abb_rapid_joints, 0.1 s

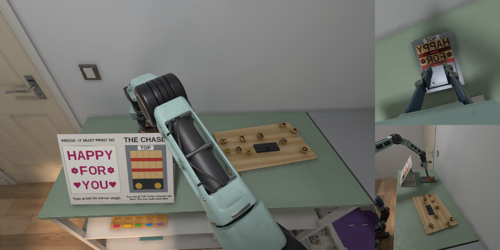R joints -32 64 -6 60 -4 43 37, 666 309 886, 25 -2 -97, -7 -100 0, 35. Torso joints 428. Base. Camera 1 132 1567, 71 -2 -71, -3 -100 0
MoveAbsJ [-32.4,64.5,-6.5,60.3,-3.8,43.3,36.6], vmax, fine, tool0;
g_MoveTo 35.2;
Set_torso [427.9];
Set_base [0.0,0.0,0.0];

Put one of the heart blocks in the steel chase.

MoveAbsJ [-32.4,64.3,-6.5,60.2,-3.8,43.7,36.5], vmax, fine, tool0;
